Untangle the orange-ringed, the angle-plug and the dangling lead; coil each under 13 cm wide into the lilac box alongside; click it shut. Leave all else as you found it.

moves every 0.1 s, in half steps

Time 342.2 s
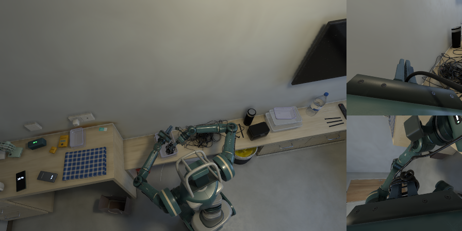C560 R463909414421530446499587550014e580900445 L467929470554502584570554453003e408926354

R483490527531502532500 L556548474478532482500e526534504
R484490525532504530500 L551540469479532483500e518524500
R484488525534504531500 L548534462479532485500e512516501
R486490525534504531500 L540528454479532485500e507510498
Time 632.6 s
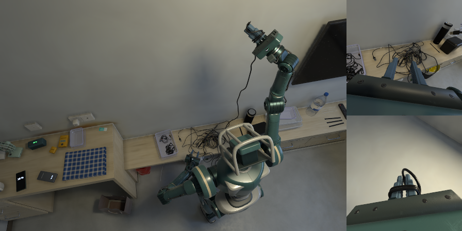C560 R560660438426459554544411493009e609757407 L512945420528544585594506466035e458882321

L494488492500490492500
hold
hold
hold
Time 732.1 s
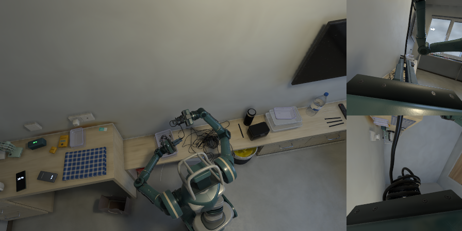C560 R474852438407491464531535411009e569915440 L485931443587477544546500411006e409925351

hold
hold
R496520499541504516500 L511514505497500505500
R492540498583508532500 L521524507496500509500
R490550500601508541500 L526530510493500513500
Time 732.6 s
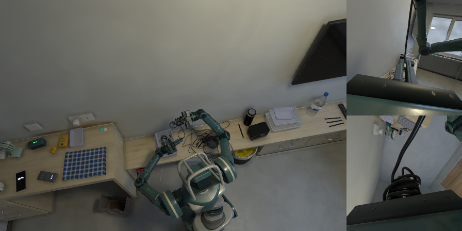C560 R473856438407491465523561424009e567920439 L487933443587479545546500411006e410925352

R490548498602508539500 L526530510492500515500
R490548498602508539500 L526530510493502513500
R490550498604510539500 L526526510495502511500
R490548498602510539500 L526524510496500509500
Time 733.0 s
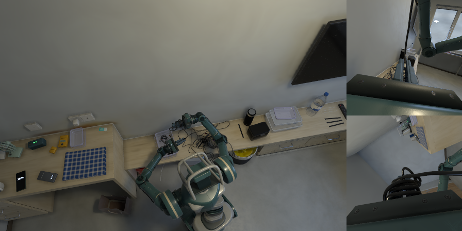C560 R471866438407491465496599485009e563930434 L492938445589487545545500411006e413924356

R491546496598508536500 L524520510496500509500
R494528499562504523500 L517514506
R498510500525502508500 L505506503497500503500
hold
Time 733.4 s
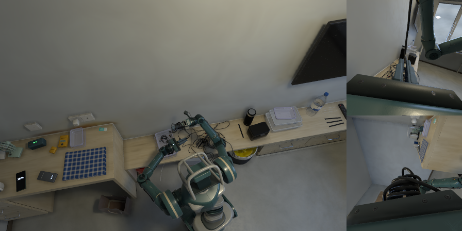C560 R470873438407491464479593530009e561935430 L495940447589491545545500411006e414924358

hold
R492516498541502516500 L493508496499500504500
R488532497581506532500 L483514494497500505500
R486540497600508538500 L479518493496500507500
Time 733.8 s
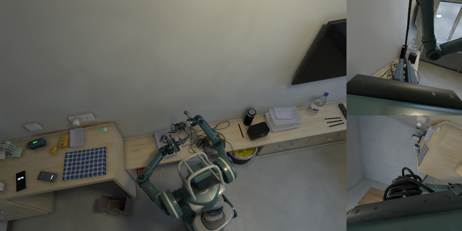C560 R469876438407491464471578555009e560938428 L493942446589493545545500411006e413923357

R486540497602510539500 L479516493496500507500
R486540497602510539500 L479516495496500507500
R486540497602510539500 L477516494496502507500
R486540497604510539500 L477516494496502507500
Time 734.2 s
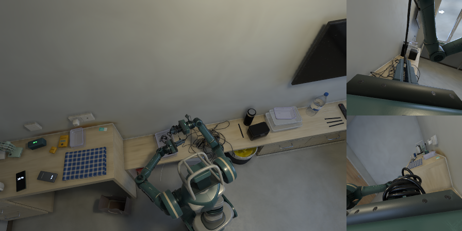C560 R466885437407491465464512592009e557944422 L489945445589498545545500411006e411921356

R486538499596508536500 L479514493497500505500
R492524500562506523500 L489510495
R498508500527502509500 L496504499500500502500
R500500498506500501500
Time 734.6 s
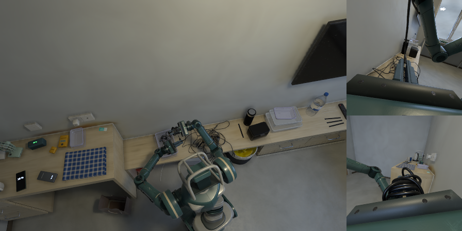C560 R464890437407491465470465589009e555947419 L486947444589500545545499411006e410921354

hold
hold
R494512499539504516500 L492506498
R490526498581508532500 L483510494
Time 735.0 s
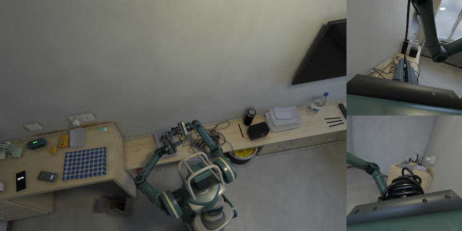C560 R464892437407491465475446580009e555948418 L485947444589500545545500411006e409921354

R486534499602508539500 L477512492
R486532499602508537500 L479512493
R486532497602510539500 L479512495
R488534497604510539500 L477512494
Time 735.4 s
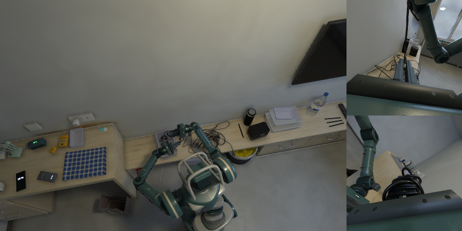C560 R461899436407491464501403524009e552951414 L480949443589500545545500411006e408921352

R488534497602510539500 L479512495
R488532499596508538500 L481510495
R492520498562506523500 L489506495
R496504499527502509500
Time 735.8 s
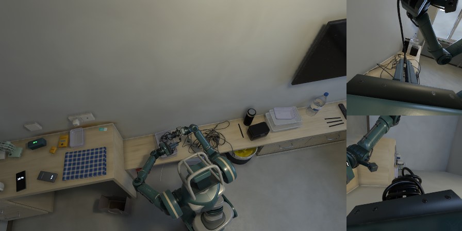C560 R459904436407490465520407471009e551954410 L477950442589500546546500411006e407922351

L500504498
hold
R500498500 L499506498
R500502500 L485506492
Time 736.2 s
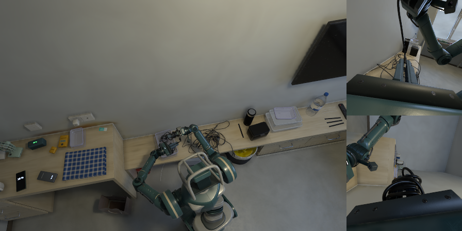C560 R459904436407490465521407470009e551954410 L476950442589499546546500411006e407922351

R500506500 L466508486
R500506500 L457508481
R500506500 L455508481
R500508500 L455508481
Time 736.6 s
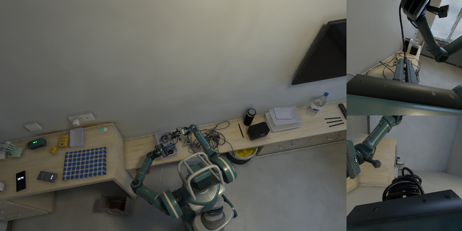C560 R459906436407490465521407470009e551954409 L469951439589500546546500411006e404921347

R500508500 L457506481
L472504487
hold
hold
hold
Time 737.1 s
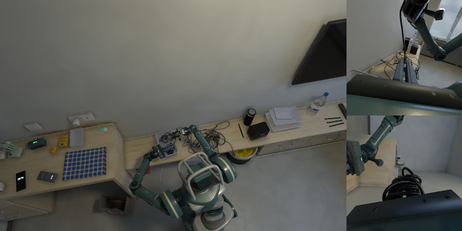C560 R459907436407490464521407470009e551955409 L463951437589500545545500411006e402920345

R510502502 L493500494
R519504505 L488496491
R525506506 L484492488
R524506504 L484490488
